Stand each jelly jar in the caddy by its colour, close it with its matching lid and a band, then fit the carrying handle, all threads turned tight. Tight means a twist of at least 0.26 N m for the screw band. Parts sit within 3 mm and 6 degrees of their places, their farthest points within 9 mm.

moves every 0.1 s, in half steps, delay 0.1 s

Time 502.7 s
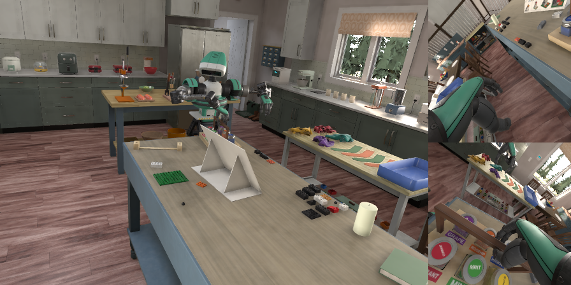C520 R524654770499600502595500530014t515534623i523563625m506563624r490540559l479540553e439623810 L610646838500600500459500591060t515491624i524416625m506415625r490460566l478461559e628625937

hold
Rt500503499i500498499m500498499r499500500
Rt500499500i500501500m499500500r500499501l500500501
Rm500501500
Rt500498500i500502500m500502500
Rt500498500i500502500m500503500
Rt500497500i500503500m500504500
Rt500491501i500507500m500507500r500500502l500500502
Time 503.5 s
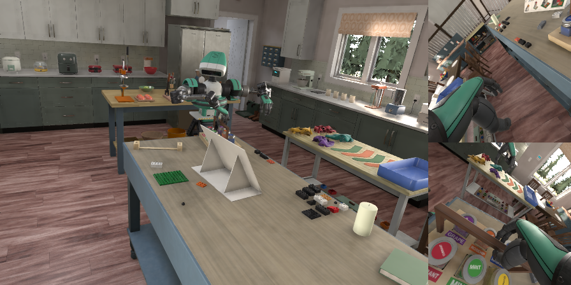C520 R524654769499600502595500530018t515532623i523565625m506566625r490540558l478541552e439623810 L610646838500600500459500591060t515491624i524416625m506415625r490460566l478461559e628625937

Rt500491501r500501505l501497503
Rt500492501i500505500l501498504
Rm500502500r500500503l500499502
Rr500500502l500500502
Rt500499500r500500502l500500502
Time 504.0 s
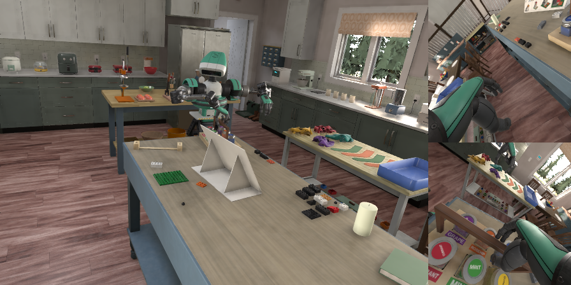C520 R524654769499600502595500530036t515521624i523573625m506573625r490540563l478539556e439623810 L610646838500600500459500591060t515491624i524416625m506415625r490460566l478461559e628625937

hold
Rr500500502l500500502
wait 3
R500496500
R500480500
R498464500500502500500
R486456502500512500500e484480503
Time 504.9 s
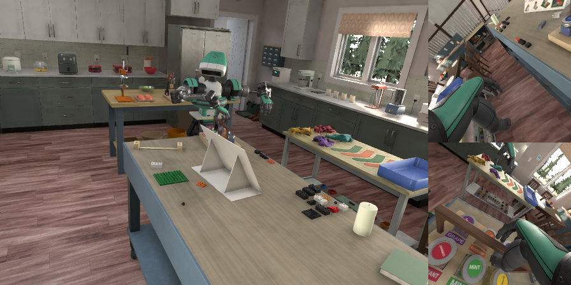C520 R524652769499600502595500530037t515521624i523573625m506573625r490540566l478539559e440622810 L610646838500600500459500591060t515491624i524416625m506415625r490460566l478461559e628625937

R472460503500522500500e463480509
R456472504500530500500e442486517
R448482505500536500500
R446492506500538500500
R448494507500538500500
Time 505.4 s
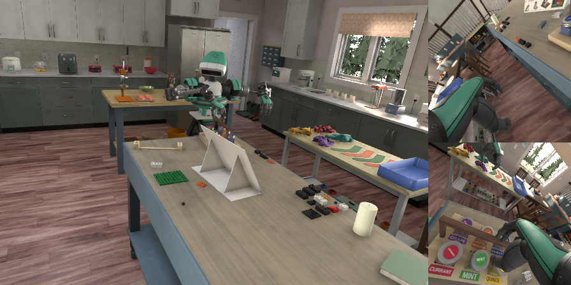C520 R515645770500600502600500507037t515521624i523573625m506573625r490540566l478539559e429618813 L610646838500600500459500591060t515491624i524416625m506415625r490460566l478461559e628625937

R448494507500538500500
R448494505500538502500
R448494505500538502500
R448494505500538500500
R446494506500538500500
